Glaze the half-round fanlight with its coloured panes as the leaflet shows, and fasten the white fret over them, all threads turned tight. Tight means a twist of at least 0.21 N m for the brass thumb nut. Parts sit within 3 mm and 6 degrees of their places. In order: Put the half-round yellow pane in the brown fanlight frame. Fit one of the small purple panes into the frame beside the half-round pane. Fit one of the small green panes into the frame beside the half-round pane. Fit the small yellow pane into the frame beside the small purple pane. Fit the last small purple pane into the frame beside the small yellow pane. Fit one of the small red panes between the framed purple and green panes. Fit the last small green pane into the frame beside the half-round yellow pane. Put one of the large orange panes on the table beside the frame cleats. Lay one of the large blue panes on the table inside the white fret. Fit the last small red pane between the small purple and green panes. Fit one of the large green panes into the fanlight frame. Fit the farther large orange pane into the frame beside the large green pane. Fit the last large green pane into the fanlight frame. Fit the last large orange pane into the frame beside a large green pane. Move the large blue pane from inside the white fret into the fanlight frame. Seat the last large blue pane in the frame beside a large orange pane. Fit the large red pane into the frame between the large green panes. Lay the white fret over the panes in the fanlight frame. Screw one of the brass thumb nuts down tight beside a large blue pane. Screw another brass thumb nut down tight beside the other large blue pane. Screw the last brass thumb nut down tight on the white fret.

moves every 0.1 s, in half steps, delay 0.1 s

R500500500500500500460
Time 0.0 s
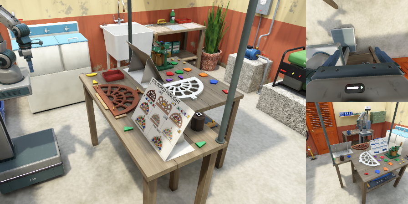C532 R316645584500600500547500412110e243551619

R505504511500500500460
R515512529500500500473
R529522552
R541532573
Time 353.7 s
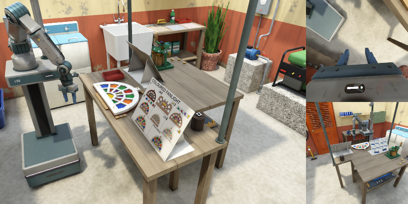C532 R374691562500600500595501469050e325559568

R498498499 B461502455
B456502450
B450502443
B445503439
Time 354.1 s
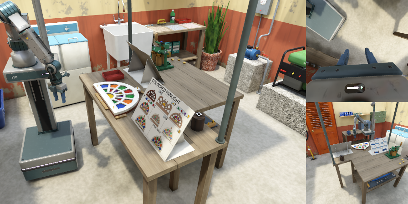C532 R355691565500600500590500456050e307559578

B441504432
B437504427
B434505424
R500500500 B431505421
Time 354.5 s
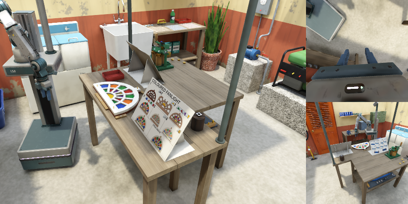C532 R329691575500600500579500439050e285559597

B428506416
R498500499500502500500 B425506415
B424506412
B423506412
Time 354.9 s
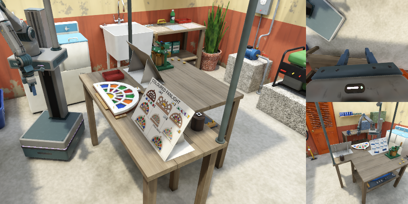C532 R301691592500600500561500421050e264559624

B422507411
B422507410
B422507411
B423507413
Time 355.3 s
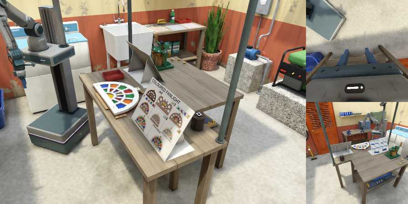C532 R277690617500600500539500408050e249559658

B424507414
B427506417
R502500499 B429506421
B432506424
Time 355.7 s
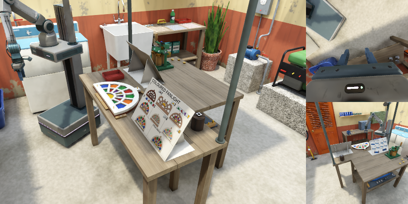C532 R262691646500600500516500401050e245559692

B435505426
B440505432
B444504437
B448504442
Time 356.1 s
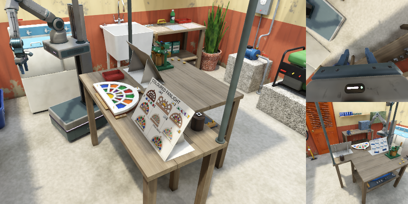C532 R255690670500600500497500400050e246559715

B453503449
R502500499 B459503455
B464502463
B470502470
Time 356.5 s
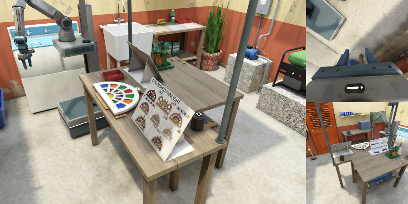C532 R252691692500600500480500402050e252559742

B476501478
R499500498 B482501485
R501502498500498500500 B488501491
hold
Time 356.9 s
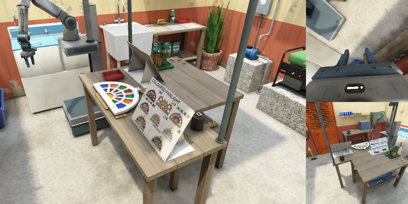C532 R254691700500600500475500403050e256559750

R500500500 B497501499
B494501499
B488501498
B482501500
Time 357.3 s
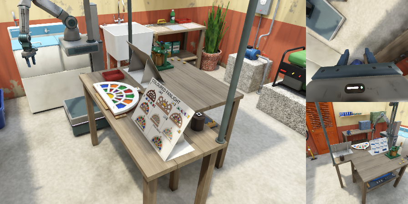C532 R255691702500600500475500403050e258559751

B476501503
B471500506
B466500509
B461500511
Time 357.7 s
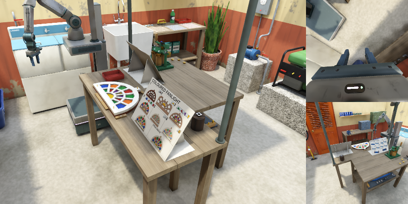C532 R264691708500600500474500404050e267559757

B455499510
B450499510
B446499510
B443499508
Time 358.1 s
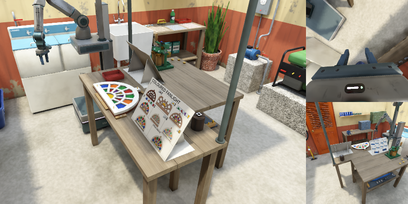C532 R282691717500600500474500403050e284559767

B439498508
B435498507
B431498505
B428498502
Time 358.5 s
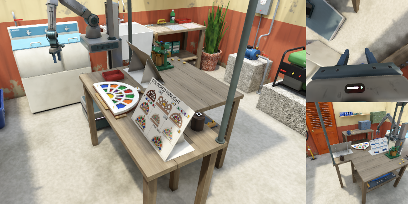C532 R305691729500600500475500403050e308559779

B426498502
B425498501
B423498500
B421499498
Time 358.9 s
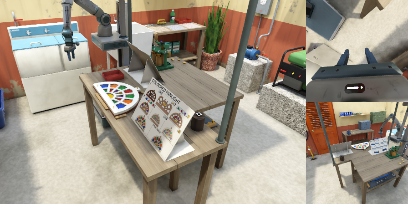C532 R333691744500600500476500403050e334559793

B420499498
B420499498
B420499499
B421499498
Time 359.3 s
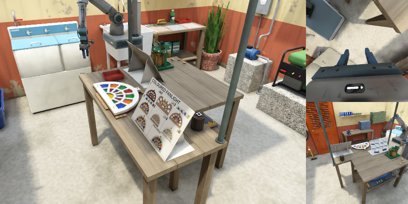C532 R357691758500600500476500403050e356559806

B422499498
B423500498
B424500498
R500500500 B426500499
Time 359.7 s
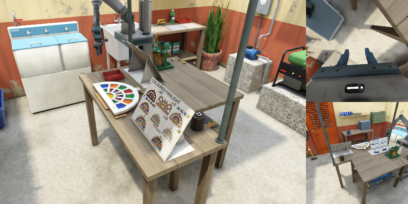C532 R388691776500600500476500403050e390559826

B429500501
B432500500
B435500500
B438500500
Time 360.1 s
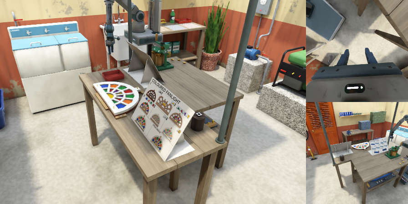C532 R412691790500600500476500403050e414559840

B442500501
B447499501
B451499501
B456500500
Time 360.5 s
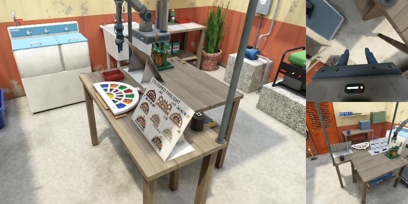C532 R430691800500600500477500403050e429559848

B461500498
B466500498
B471500500
B476500499
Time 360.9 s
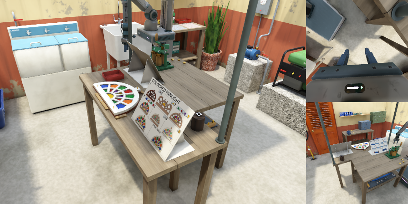C532 R443691808500600500477500403050e443559857

B482500500
B488500500
B494500501
hold
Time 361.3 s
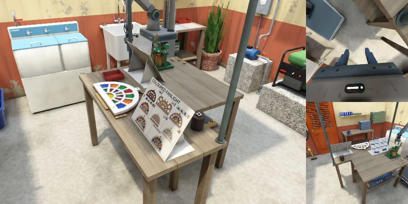C532 R449691812500600500476500403050e450559861

hold
hold
hold
R500476500 B500500500
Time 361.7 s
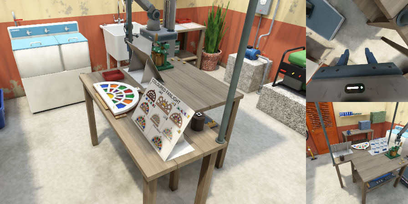C532 R449691812500600500476500403050e450559861

R500450500
R501418502
R502398501
R504380499
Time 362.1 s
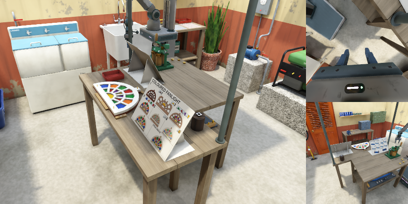C532 R449676812500600500476500403050e454550869

R511372495
R530376480
R551390461
R574422442501492498500
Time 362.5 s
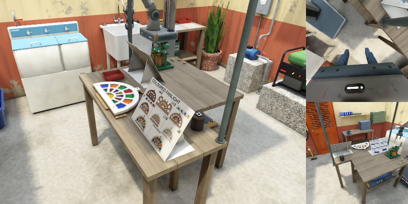C532 R452654809499600500476500403050e461542877

R591452430499484498500
R598478424500478500500
R600492423500474500500
R600500423500472500500
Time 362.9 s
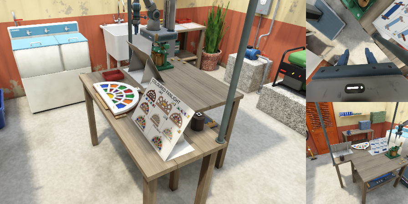C532 R470645795500600500488500401050e468540873

R600502425500470500500
R603500433500468500500
R605500440499466498500
R608500450499464498500
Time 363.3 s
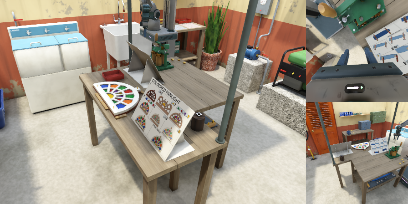C532 R491645781500600501510501400050e471546859

R610500458500464500500
R613500467498464501500
R614500477498464501500
R616500489500462500500
